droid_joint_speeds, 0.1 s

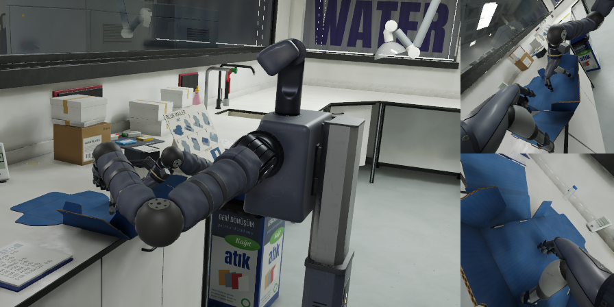R joints 47 17 -58 107 29 -84 37, 510 23 20, 0 1 -100, 88 47 0, 96, tips 16 -8 123, 21 105 124, 4 103 127, -12 107 121, -28 104 102. L joints 32 76 -27 123 99 -50 -21, 458 233 150, 19 -21 -96, -54 79 -28, 69, tips 15 10 123, 15 -104 124, 6 -43 74, -10 -40 66, -21 -39 60. Torso joints 713. Base. Camera -349 1374 622, 37 -90 -23, -92 -39 6

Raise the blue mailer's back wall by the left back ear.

[0.13, -0.57, -0.21, -0.30, -0.78, -0.58, 1.04, 0.00, -0.005, -0.022, 0.000, 0.000, 0.000, 0.000, 0.001, 0.023, -0.010, 0.000, 0.000, 0.000, 0.000, 0.000, 0.000, 0.82, -0.81, -0.35, -0.58, -0.20, -0.93, -0.57, 0.47, 0.000, -0.015, -0.005, 0.004, 0.034, -0.003, 0.000, 0.000, 0.000, 0.000, 0.000, 0.000, 0.000, 0.000, 0.000, -0.001, 0.000, 0.000, 0.00]
